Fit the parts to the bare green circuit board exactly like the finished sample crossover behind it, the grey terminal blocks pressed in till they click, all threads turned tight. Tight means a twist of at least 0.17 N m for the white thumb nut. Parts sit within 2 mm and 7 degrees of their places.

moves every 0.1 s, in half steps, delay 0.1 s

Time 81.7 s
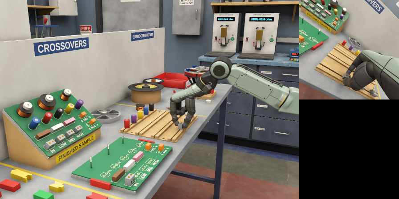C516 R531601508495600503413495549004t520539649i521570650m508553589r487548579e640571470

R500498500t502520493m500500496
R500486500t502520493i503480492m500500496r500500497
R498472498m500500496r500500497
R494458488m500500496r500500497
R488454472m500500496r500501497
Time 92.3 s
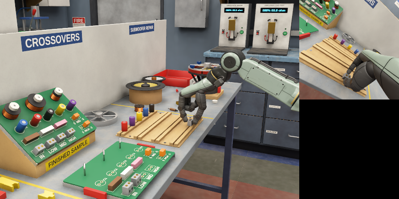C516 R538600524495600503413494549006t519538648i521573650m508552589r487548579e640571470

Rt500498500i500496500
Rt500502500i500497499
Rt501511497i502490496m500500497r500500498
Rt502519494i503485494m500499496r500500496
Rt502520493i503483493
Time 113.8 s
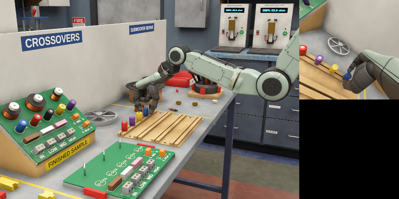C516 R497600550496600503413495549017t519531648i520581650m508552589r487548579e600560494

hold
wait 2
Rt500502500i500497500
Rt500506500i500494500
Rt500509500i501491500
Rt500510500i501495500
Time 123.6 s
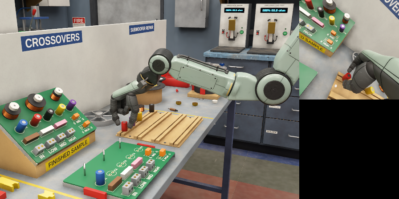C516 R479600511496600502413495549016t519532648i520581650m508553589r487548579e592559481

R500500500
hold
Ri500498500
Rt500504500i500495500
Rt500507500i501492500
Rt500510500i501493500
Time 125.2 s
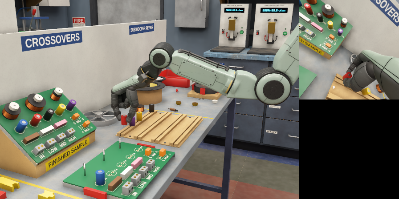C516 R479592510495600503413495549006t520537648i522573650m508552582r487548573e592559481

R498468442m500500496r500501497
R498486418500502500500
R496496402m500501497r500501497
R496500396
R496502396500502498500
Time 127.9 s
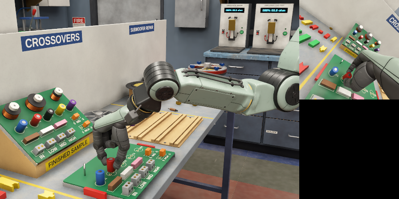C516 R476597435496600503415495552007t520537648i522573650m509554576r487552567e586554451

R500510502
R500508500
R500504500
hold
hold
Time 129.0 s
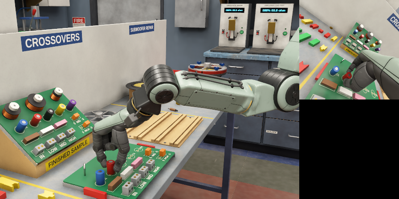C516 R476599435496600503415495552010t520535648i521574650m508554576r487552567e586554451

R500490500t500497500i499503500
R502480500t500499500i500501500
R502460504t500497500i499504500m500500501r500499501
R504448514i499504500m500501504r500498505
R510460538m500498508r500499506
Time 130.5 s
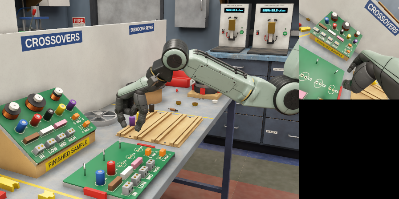C516 R487589482495600503414494551016t519532648i520582650m508552589r487548580e599563470

R524502600
R524502600
R524502600
R526502600
R526502600502498500500
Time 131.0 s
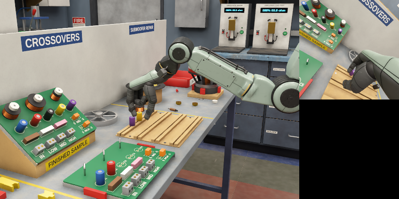C516 R494589509495600502414494550016t519532648i520582650m508552589r487548580e604564479

R526502602
R524500600
R524500600
R524502598500500500500
R524504592
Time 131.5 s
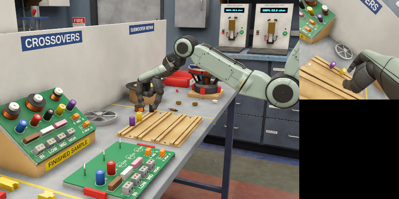C516 R501590537495600503413494549016t519532648i520582650m508552589r487548580e604563488

R520502580
R514504556
R508504534
R504500516
R502500504
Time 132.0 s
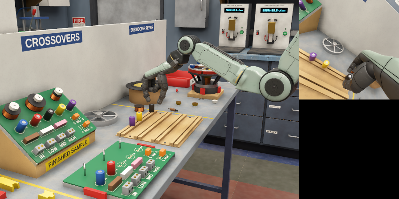C516 R505591556495600502413494549016t519532648i520582650m508552589r487548580e604561496

hold
hold
hold
R494504510
R490510524
R488524530
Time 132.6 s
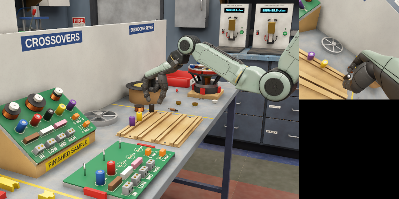C516 R505591558495600503413494549016t519532648i520582650m508552589r487548580e603561497

R488534528
R494536518
R498528506500500500500
R500516500
hold
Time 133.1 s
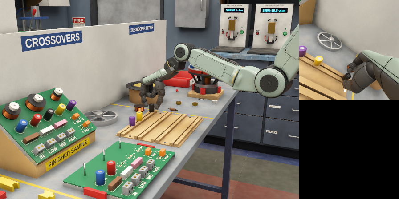C516 R503599563495600502413495549016t519532648i520582650m508552589r487548580e601559500

hold
hold
Rt500503500i500496500
Rt500506500i500493500
Rt500509500i501490500
Rt500506500i501494500
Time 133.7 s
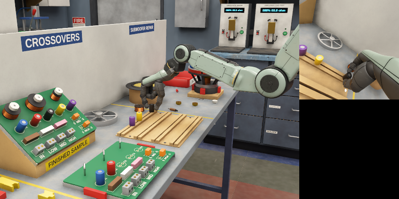C516 R503600563495600503413495549010t520535648i521577650m508552589r487548580e601559499

Rt500499500i500499500
Rt501504498i501494498m500500499r500500499
Rt501510497i502488496m500500496r500500497
Rt501515496i502485495r500500496
R500492500m500500496
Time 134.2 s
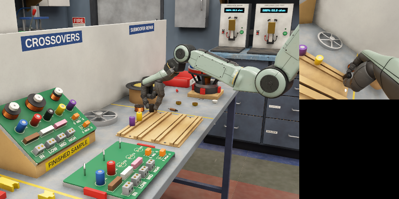C516 R503600563495600503413495549007t519537648i521573650m508553587r487548578e601559499

R500480500t502515496m500500496r500500497
R500460498m500500496r500500497
R500438494m500500496r500500497
R496438476m500500496r500501497
R490460448r500501497
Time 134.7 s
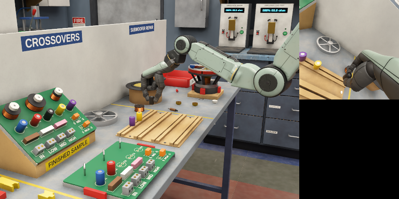C516 R503591563495600503413494549006t519537648i521573650m508553582r487548573e600559500

R484482422m500500497r500501497
R480494402m500501497r500501497
R480500394
R480502392500502500500
R480502394m500500499r499502499
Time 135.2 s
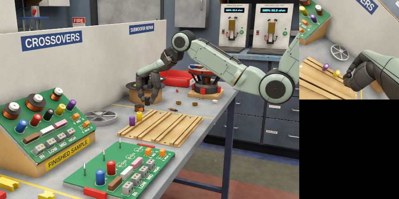C516 R498586538495600503413494550007t519538648i521573650m508554577r487550568e601561491

R480500394
R480500392
R480500394
R480500394
R480500394498502500500
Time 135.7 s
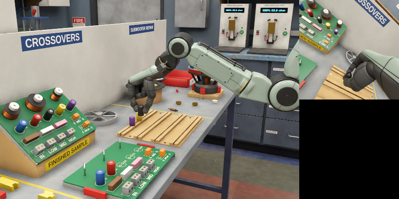C516 R493586508495600503414494550007t519538648i521573650m508554576r486552568e602563480

R480500394
R478500392
R478500392
R480500394
R480500394
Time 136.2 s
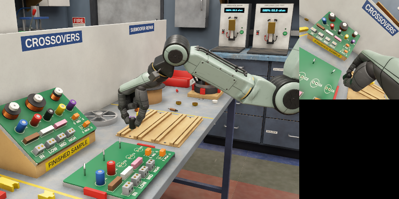C516 R487586478495600503414494551007t519538648i521573650m508554576r486552568e599562470

R480500394
R480500398500502500500
R482504402t503515496i502487496
R486518424498500500500
R492542458
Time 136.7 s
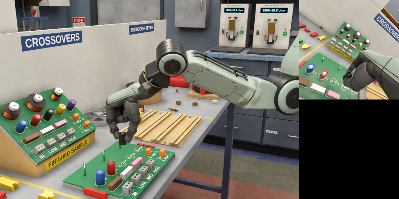C516 R482587450495600503415494552007t519538648i521573650m508554576r486552568e592559459

R498550482
R500542496
R500526502
hold
hold
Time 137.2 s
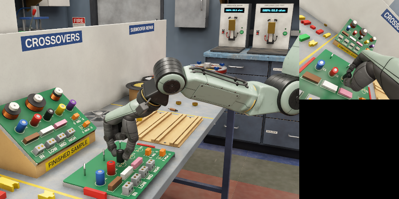C516 R481597447495600503415495552007t520538648i521573650m508554576r486552568e593559457

hold
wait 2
R502500500
R504500498500500498500
R502502498
R500506500
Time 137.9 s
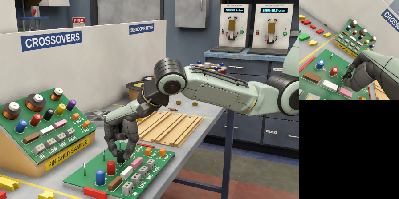C516 R482597446496600503415495552007t520538648i521573650m508554576r486552568e593559457

R500510502
R502510502
R500508500
hold
hold
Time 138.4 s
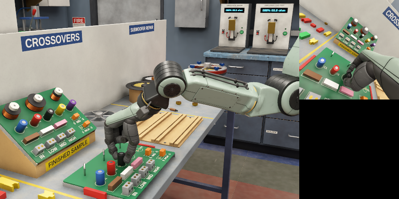C516 R482599447496600503415495552007t520538648i521573650m508554576r486552568e593559457

hold
R500498500t502507498i501493498
Rt499500500i500499500
R502496500t500499500i500501500
hold
R500498500t501500500i500501500
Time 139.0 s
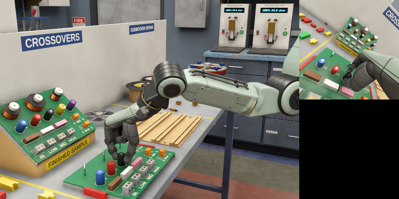C516 R482599447496600503415495552009t519536649i521574650m508554576r486552568e593559457

R500496500t500499500i500501500
R500488500t500496500i499504500
R500478502t500499500i500501500
R500460506t500497500i499504500m500500502r500499503
R502446518i500503500m500497505r500499506
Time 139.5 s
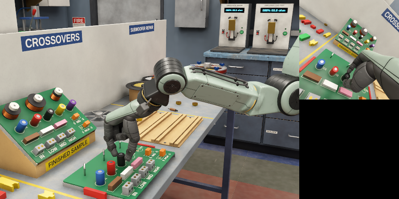C516 R482597446496600502415495552013t520534649i521577650m508554576r486552568e593559457

R508460546m500499508r500499506
R512486574i500502500m500500505r500499506
R514500594500498500500t500499500m500500503r501499505
R516502604m500500503r501498505
R516504608
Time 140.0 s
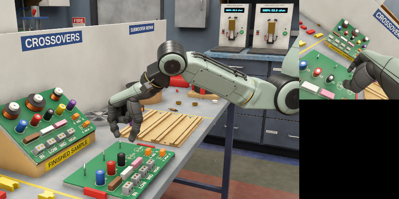C516 R484588461496600502414495551016t520532649i520581650m508552583r486550576e595560463

R516504608m500500503r500499502
R516502608502498500500m500500503
R516502608
R516504608m500501503
R516504608
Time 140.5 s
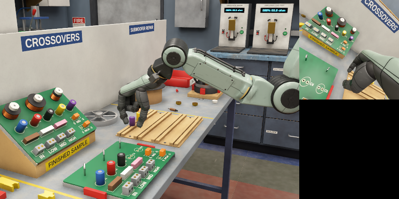C516 R488589488496600502414495550016t519531649i520582650m508552587r487548580e600563473

R516502606500498500500
R516502604
R514502600
R512504588502500502500
R510506562
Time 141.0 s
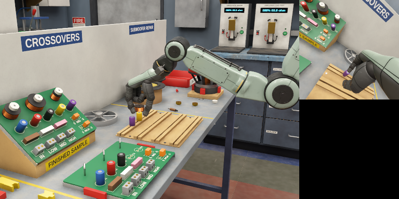C516 R492590520496600502413496549017t519531649i520582650m508552589r487548580e600562483

R506504538
R502502516
R500500504
hold
hold
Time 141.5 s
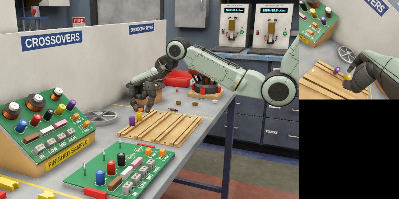C516 R493591530495600503413495549017t519531649i520582650m508553589r487548580e600562487

hold
R498502506
R494506516
R490510526
R488516532
R490526524
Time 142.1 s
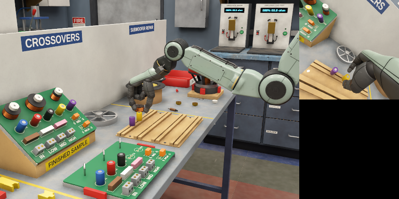C516 R492593534495600503413495549017t519531649i520582650m508552589r487548580e599561488

R496532512500500500500
R500528504
R500520500
R500510500
hold
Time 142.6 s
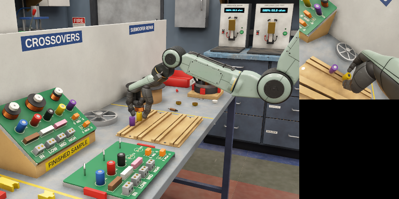C516 R491600537496600503413495549017t519531649i520582650m508553589r487548580e598560489

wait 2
Rt500503500i500496500
Rt500507500i500492500
Rt500510500i501490500
Rt500504500i501494500
Rt500500499
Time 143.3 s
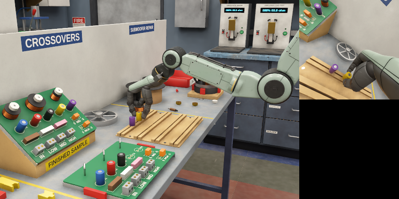C516 R491600537495600503413495549010t520535649i521576650m508553589r487548580e599561489

Rt501505498i501493498m500500499r500500499
Rt501512497i501488496m500499496r500500496
Rt502516496i502485495
R500492500m500500496r500500496
R500480500t502516495i503485495m500500496r500500497
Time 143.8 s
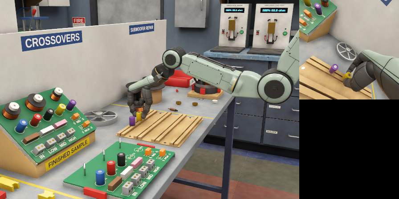C516 R491600537495600503413495549006t519537648i521573650m508552586r487548576e599561489

R500462498m500500496r500500497
R498440496i502485495m500500496r500501497
R498438480
R498458452t502515496m500500496r500501497
R496480426
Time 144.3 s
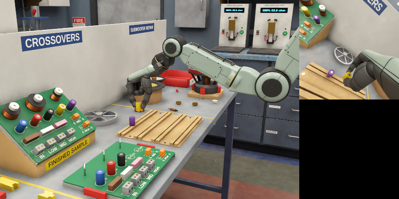C516 R491588535495600503413494549006t519538648i521573650m508552581r487549572e597560489

R494494406500502498500m500500497r500501497
R494500396m500501498
R494500394
R494500394m500501498r500501499
R494500394500502500500
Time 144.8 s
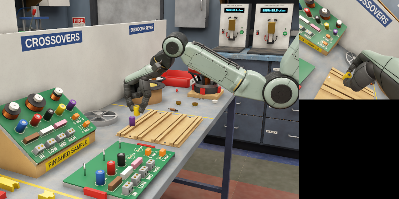C516 R489586510496600503414495550006t519537648i521573650m508553577r487551568e598562480

R494502394
R494500396
R494500396498500500500
R494500394498502500500
R494502398
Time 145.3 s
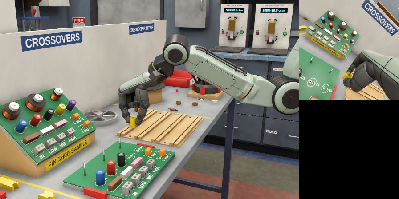C516 R488586481496600503414494551007t519537648i521573650m508554575r487551568e598562469

R496506406
R496520428
R498542460
R500548486
R500540498
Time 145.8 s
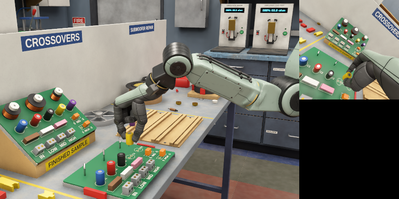C516 R487591459496600503415495552007t519537648i521573650m508554575r487551568e597562462

R500524500
hold
hold
hold
hold
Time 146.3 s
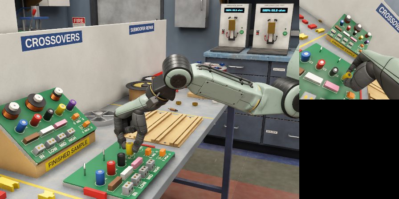C516 R487597458496600503415495552007t519537648i521573650m508554575r487551568e599562462

hold
R500502500
R502502500
R504504502500500502500
R502508502
R500510500
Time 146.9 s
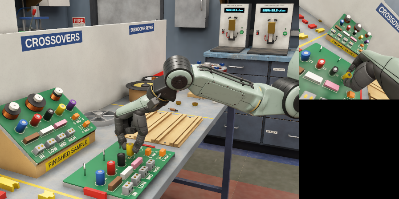C516 R487598459495600503415494552007t519537648i521573650m508554575r487551568e600563462

R500508500
R500508500
hold
hold
R500498500t503512497i502489497
Rt501504499i501496499
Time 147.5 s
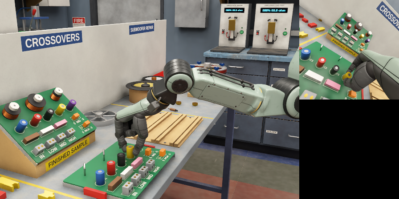C516 R487599459495600503415494552007t519537648i521572650m508554575r487551568e600563463

Rt500499500i500501500
R500496500
Rt500499500
R500496500i500501500
R500490500t500497500i500503500
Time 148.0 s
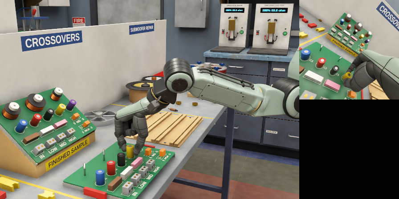C516 R487599459495600503415494552010t520535649i521574650m508554575r487551568e600563463

R500478500t500499500i500502500m500500501r500500501
R500458506t500496500i499505500m500500502r500499502
R500448516i499505500m500499507r500498506
R500462542t500498500m500500506r500497508
R502486572m500497506r500498508
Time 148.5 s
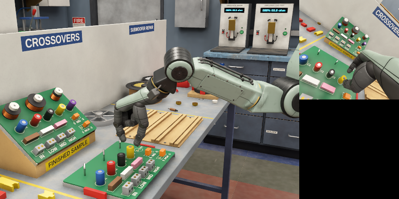C516 R487591460495600503415494552016t519532649i520580650m508553578r487550570e598562463

R502500592500498498500m500498505
R502504602m500498505r500500503
R502504606500498500500r500500502
R502504606m499501502
R502502608502498500500m499501502
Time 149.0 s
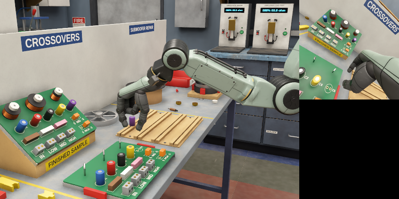C516 R487589485496600502414495551016t519531649i520582650m509550587r487548579e599563471

R502504606
R502506598m500501502
R502506584500500500500
R500504560m500501501
R500502536
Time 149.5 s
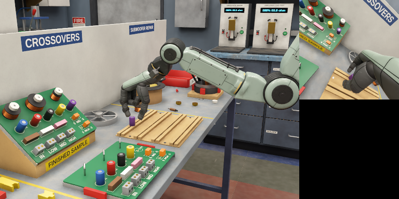C516 R488591512496600502413495549017t519531649i520582650m508552589r487548579e598562481

R500500516
hold
hold
hold
R500500500
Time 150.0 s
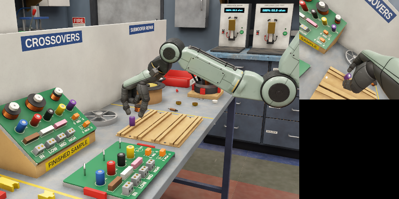C516 R488591517496600502413495549017t519531649i520582650m508552589r487548579e597561482

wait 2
R496504512
R490510524
R486522532
R488532530
R494534518
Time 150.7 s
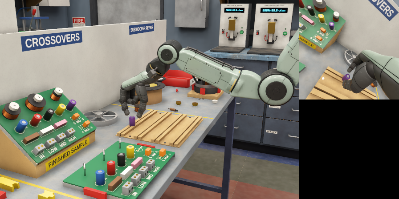C516 R486593520496600503413495549017t519531649i520582650m508552589r487548579e596560484

R498528506
R500516500502498502500
hold
hold
hold
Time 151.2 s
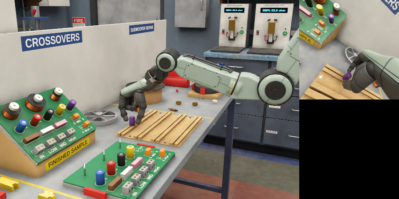C516 R485600524495600503413495549017t519531649i520582650m508552589r487548579e596560485

Rt500501500i500497500
Rt500505500i500493500
Rt500508500i501493500
Rt500510500i501493499
Rt500504500i501493500
Rt500502499i500495499
